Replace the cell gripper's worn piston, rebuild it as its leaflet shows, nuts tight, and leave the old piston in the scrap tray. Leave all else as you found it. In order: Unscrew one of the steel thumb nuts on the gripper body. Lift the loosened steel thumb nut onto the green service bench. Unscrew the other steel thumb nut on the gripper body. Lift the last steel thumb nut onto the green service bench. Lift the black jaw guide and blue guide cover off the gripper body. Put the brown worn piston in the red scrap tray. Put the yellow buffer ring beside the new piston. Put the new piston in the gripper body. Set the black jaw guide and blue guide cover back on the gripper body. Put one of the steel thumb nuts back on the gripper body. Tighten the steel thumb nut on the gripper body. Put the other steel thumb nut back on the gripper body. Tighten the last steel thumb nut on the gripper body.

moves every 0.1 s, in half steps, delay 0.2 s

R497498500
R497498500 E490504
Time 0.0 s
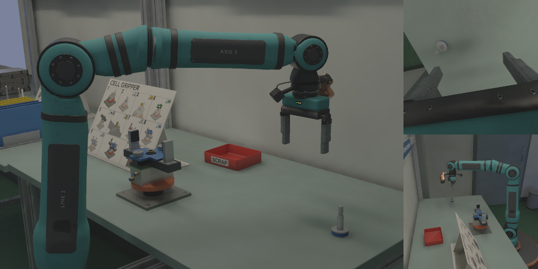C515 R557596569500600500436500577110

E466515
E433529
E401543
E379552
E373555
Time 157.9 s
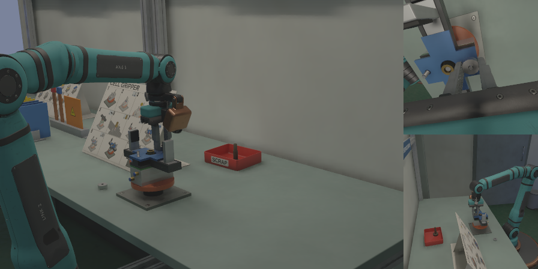C515 R464611629500600500580500560027

R499498497500564500500
R499498497500566500500
R499498497500564500500
R498498498500548500500
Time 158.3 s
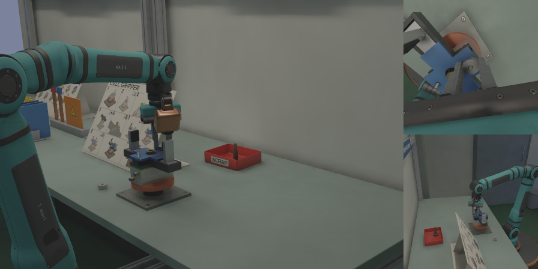C515 R464611629500600500597500526027

R500498498500528500500
hold
hold
hold
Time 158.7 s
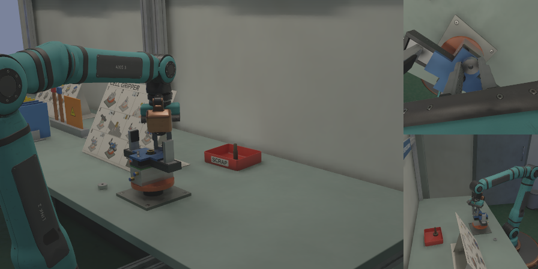C515 R464611629500600500600500501027

R500498498500502500510
R500498498500502500509
hold
hold
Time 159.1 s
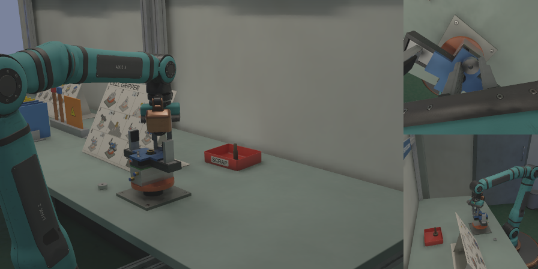C515 R464611629500600500600500500036

R498490498
R498472498
R494448500500494500500
R484418502500476500500
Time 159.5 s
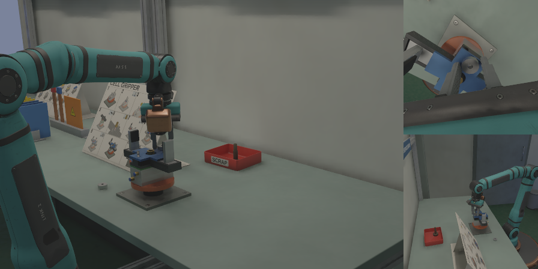C515 R464610629500600500600500499036

R468406506500450500500
R450416510500416500500
R436440514500390500508
R427462518500376500500
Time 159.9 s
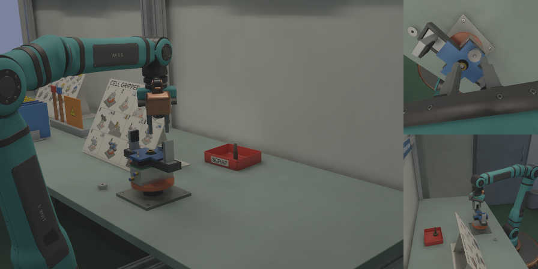C515 R461596630500600500598500518036

R423476519500370500500
R421490519500370500500
R423502519500370500500
R422514518501370502500
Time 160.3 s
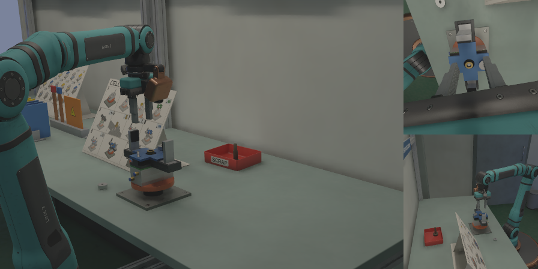C515 R448590633500600500559500580044

R426522518501370502500
R427532516500370502500
R431540516500370502500
R436548514499370502500
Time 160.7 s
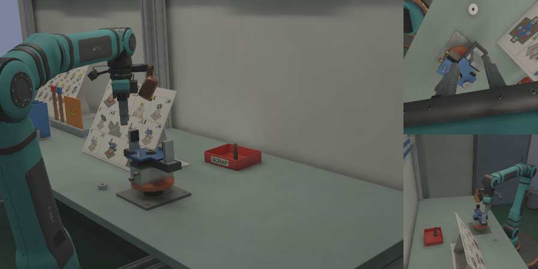C515 R435593637500600500484500599044

R443556512502370501500
R449560510502372501500
R455566509501372502500
R461570508501370502500
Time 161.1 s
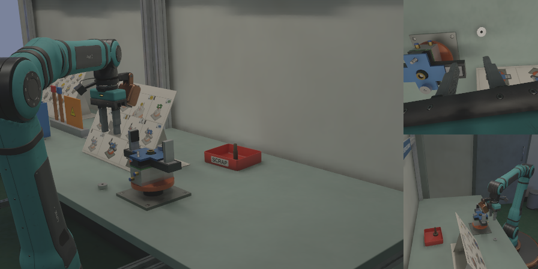C515 R424601639501600499418501557044

R469574508501370502500
R472576505500370502500
R480580504500376502500
R483584501500388500500
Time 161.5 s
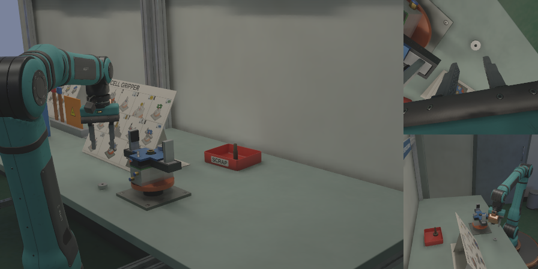C515 R418614641500600500402500481044

R488582501502410501500
R493568500502442501500
R497546500501470501500
R499524498
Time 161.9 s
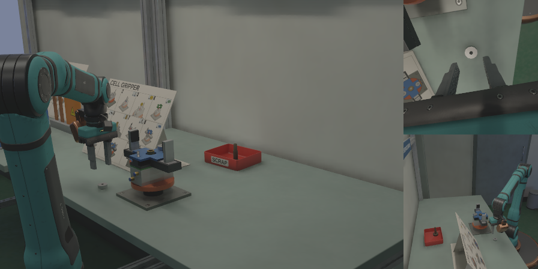C515 R415629642500600500433500425044

hold
hold
hold
R499512498
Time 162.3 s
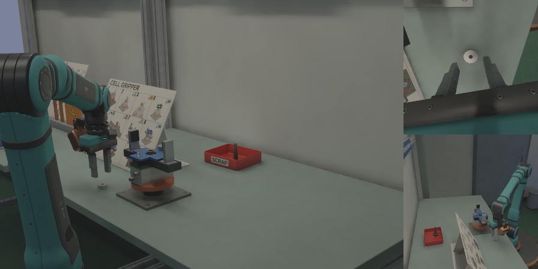C515 R415633642500600500440500420044

R499526498
R499540498
R499544498
R499538498
R499526498
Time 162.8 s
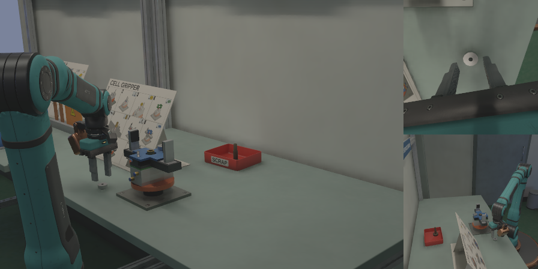C515 R415637642500600500440500420044

R499514498
hold
R499502498
hold
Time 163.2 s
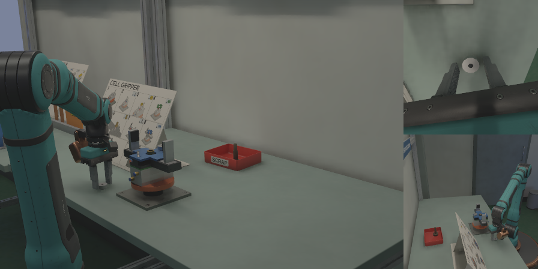C515 R415643642500600500440500420044

R500498500500500500460
R500498497500500500460
R500498497500500500460
hold
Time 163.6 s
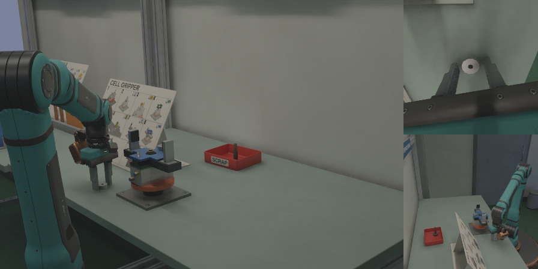C515 R415643642500600500440500420040

hold
hold
R499480498
R500458497500496500500
R505420494500480500500
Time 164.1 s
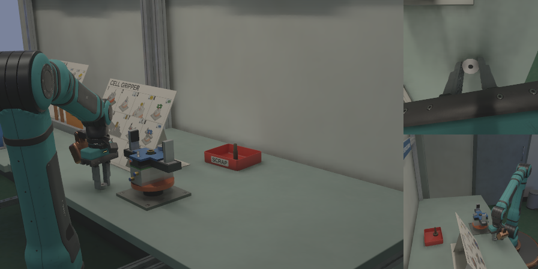C515 R415643642500600500440500420027

R515390486500458500500
R529370475500432500500
R543366463500412500500
R559372451499400498500
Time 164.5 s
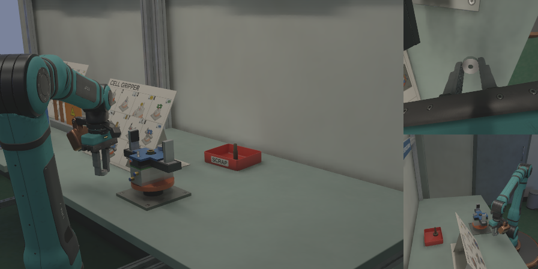C515 R417629641500600500453500412027

R570380442499396498500
R578396435500398498500
R584410431498402498500
R587434427498408498500
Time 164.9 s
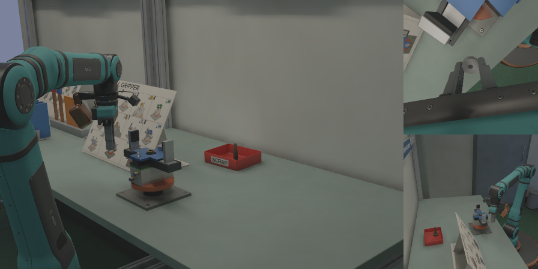C515 R427607632499600501511501401027

R587458427499414497500
R573496439499432497500
R554530455498452496500
R531548474498474496500
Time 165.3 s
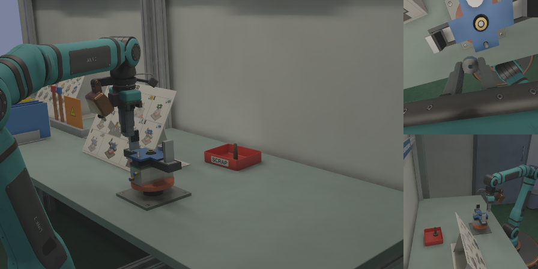C515 R442597620499600501562502422027

R515546487499488499500
R504530496
hold
hold
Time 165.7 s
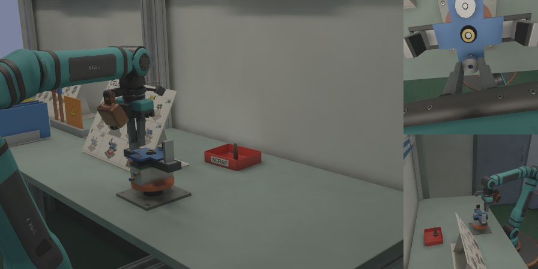C515 R448604615500600500574500433027

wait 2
R499500499
hold
R499504499
R499508499
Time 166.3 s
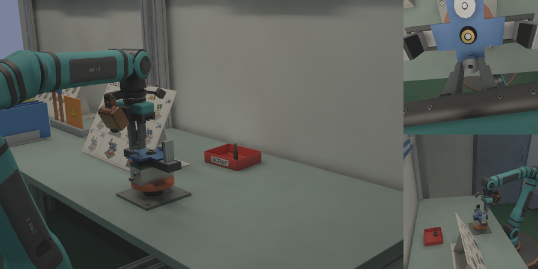C515 R448605615500600500574500433027

R499512499
R499512499
R499512499
R499512499
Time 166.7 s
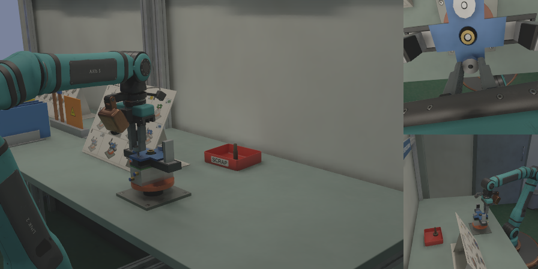C515 R448606615500600500574500433027

R499512499
R499510499
R499508499
hold
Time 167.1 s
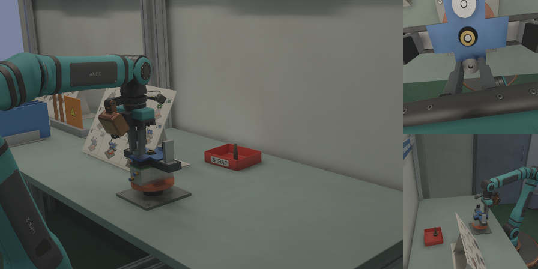C515 R448609615500600500574500433027

R499498499
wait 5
R499498499500546500500
R499498499500592500500
R499498499500626500500
R498498499500634500500
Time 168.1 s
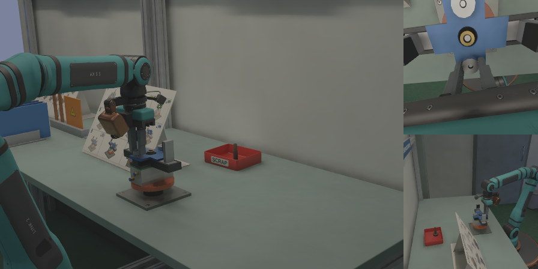C515 R448609615500600500570500428027

R501498498500634500500
R500498498500636500500
R500498498500636500500
R500498498500636500500
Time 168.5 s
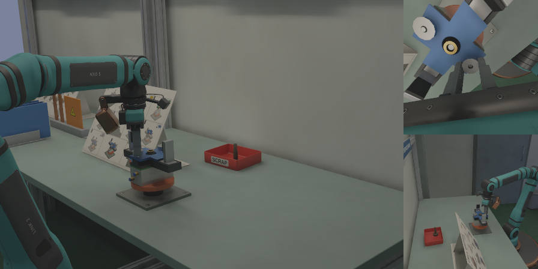C515 R447609615500600500498500400027

R499498498500636500500
R500498497500636500500
R500498497500636500500
R499498497498634499500
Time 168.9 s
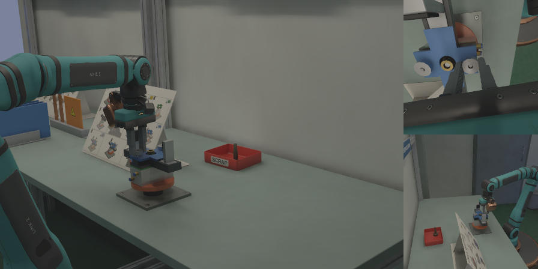C515 R448609616500600500425500434027

R499498497498636499500
R498498496500636500500
R498498496500636500500
R499498496500636500500
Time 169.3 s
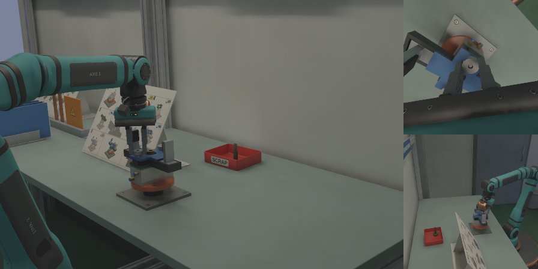C515 R448609616500600500400500501027

R498498497500636500500
R497498497500636500500
R497498498500634500500
R496498498500634500500
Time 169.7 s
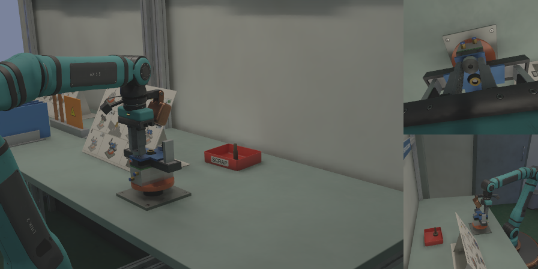C515 R448609615500600500442500581027

R498498498500636502500
R498498498500636502500
R498498498500636500500
R497498499500636500500
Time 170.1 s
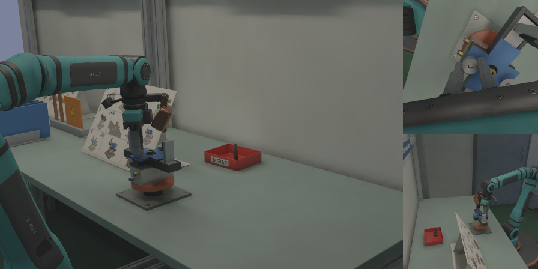C515 R448609615500600500520500598027

R497498500500636500500
R497498500500634500500
R498498499500634500500
R498498499500628500500
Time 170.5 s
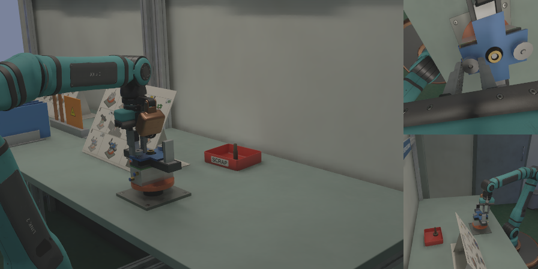C515 R448609615500600500586500551027

R500498500500590500500
R500498500500546500500
hold
hold
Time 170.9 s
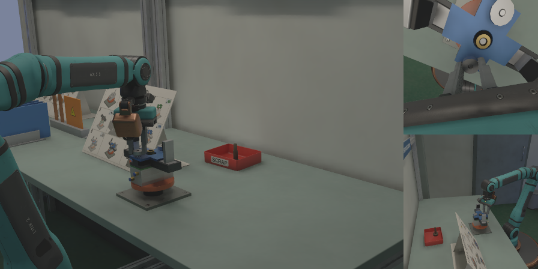C515 R448609615500600500598500478027

hold
R500498500500500500510
R500498500500500500507
hold
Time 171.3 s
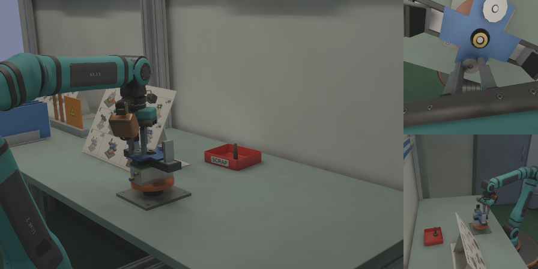C515 R448609615500600500596500472027

hold
R498498499500492500500
R498498499500454500500
R498498499502412499500
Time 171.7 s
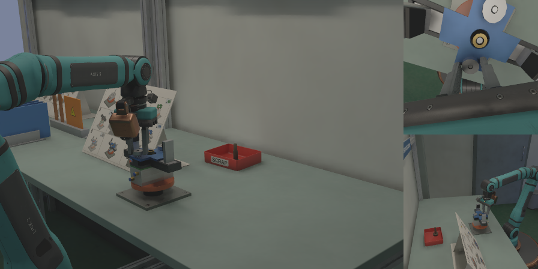C515 R448609615500600500596500472034

R500498500502382500500
R500500500500372500500
R498500500500370500500
R498500499500370500500
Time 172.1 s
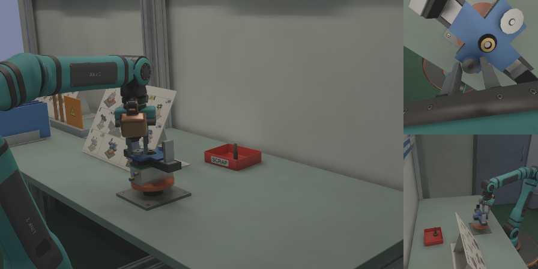C515 R448609615500600500599500514034

R498498499501370498500
R499498499501370499500
R499498498502368499500
R499498498500368500500
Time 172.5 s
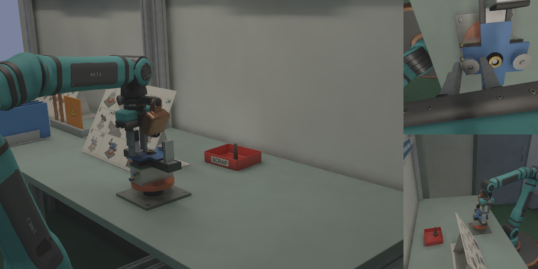C515 R448610615499600500559500581034

R500498498500370500500
R498498498500370500500
R498498500500370500500
R498498499500370500500
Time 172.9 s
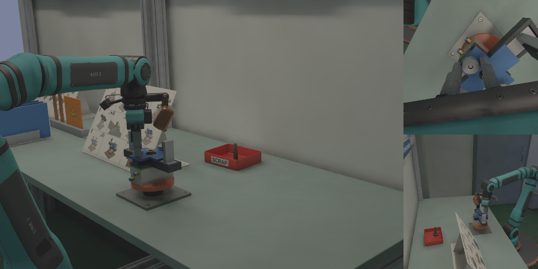C515 R448610615500600500483500599034

R500498500500370500500
R499498499501370501500
R499498498501368502500
R499498498500368500500
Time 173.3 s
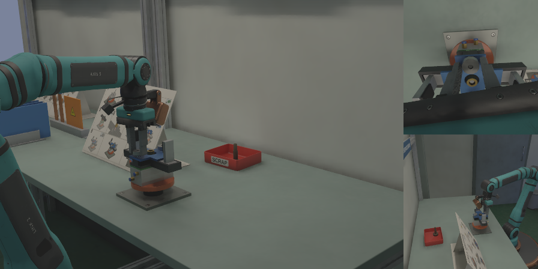C515 R448610615500600499423501564034

R500498498500370500500
R498498500500370500500
R498500500500370500500
R498500499500370500500
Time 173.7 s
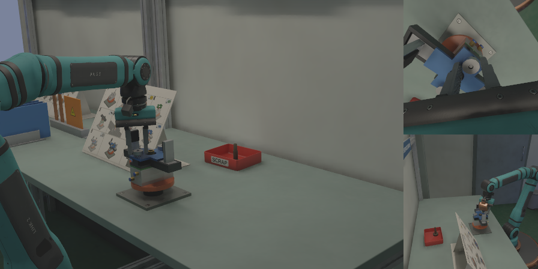C515 R448609615500600500402500479034

R498498499500370500500
R499498499500370500500
R500498500500368500500
R499498498498368501500
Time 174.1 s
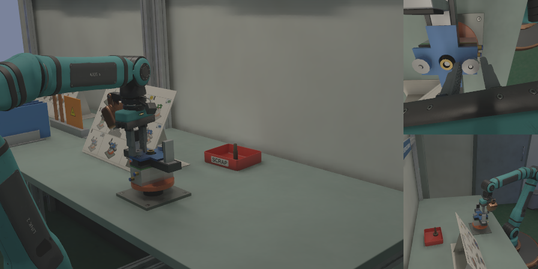C515 R448610615501600500446500416034

R500498500498370500500
R498498500500400500500
R498500500500442500466
R499498497500476500500
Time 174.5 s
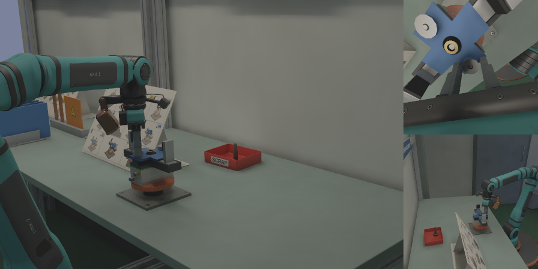C515 R448609615500600500524500403034

hold
hold
R498498499500502500500
R498498499500534500500
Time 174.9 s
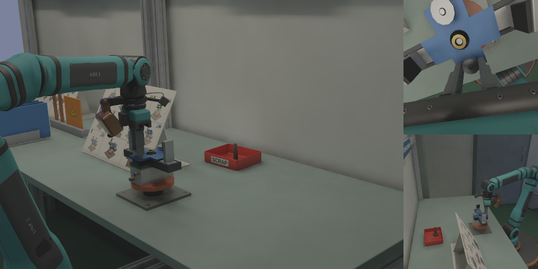C515 R448610615500600500549500413027

R498498499500576500500
R498498499500612500500
R498500499500626500500
R498500500500630500500
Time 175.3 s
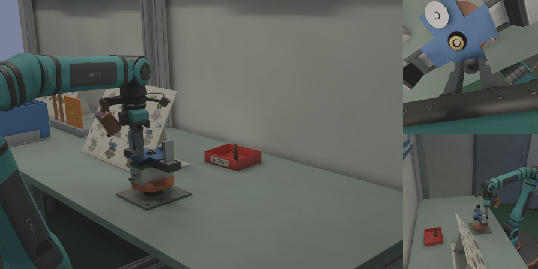C515 R448610615500600500532500405027

R498500500500630500500
R499500498500632500500
R499500498500632500500
R499500498500632500500
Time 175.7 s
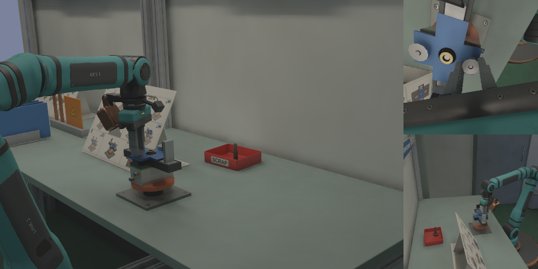C515 R448610615500600500456500410027

R498500499500630500500
R498500499500630500500
R498500499500632500500
R500498500500632500500
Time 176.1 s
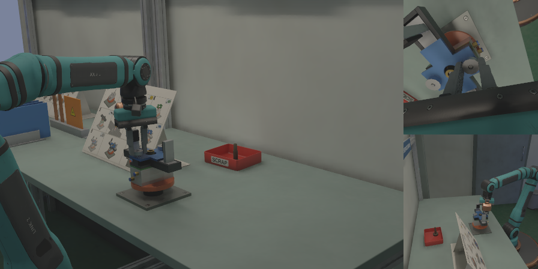C515 R448610615500600500408500461027

R500498500500632500500
R500498500500630500500
R500500500502630499500
R500500500502632499500
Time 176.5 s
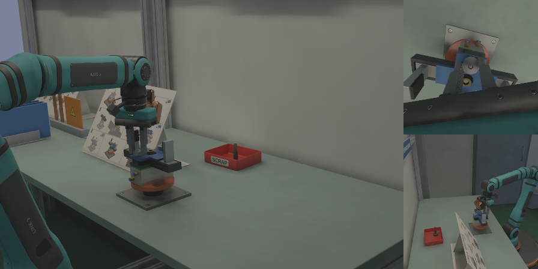C515 R448610615500600500408500539027

R500500500500632500500
R500500500500632500500
R500500500500630500500
R500500500500630498500
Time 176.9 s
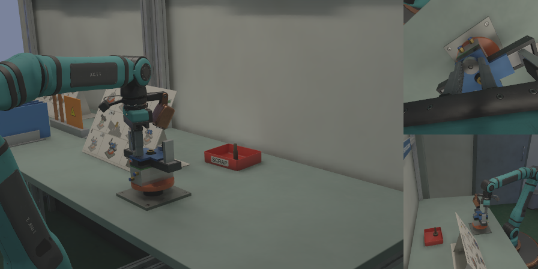C515 R448610615500600500474500597027

R500500500500632498500
R499500498500632500500
R499500498500632500500
R499498499500630500500
